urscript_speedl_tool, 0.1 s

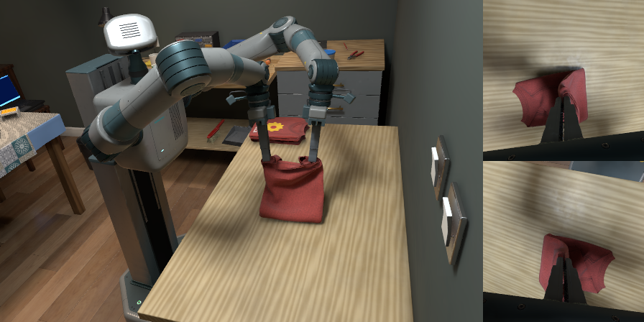R 18 599 1023, 6 98 -21, 22 19 96, 4. L 159 598 994, -14 98 -16, -22 -19 -96, 4. Base. Camera 1572, -5 51 86, 99 10 0

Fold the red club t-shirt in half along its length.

speedl(in_tool([0.000, 0.076, 0.029, 0.13, -0.02, -0.01]), a=5) # right
rq_move(255) # right
speedl(in_tool([0.006, -0.075, 0.031, -0.15, 0.00, 0.02]), a=5) # left
rq_move(254) # left
set_base([0.000, 0.000, 0.00])
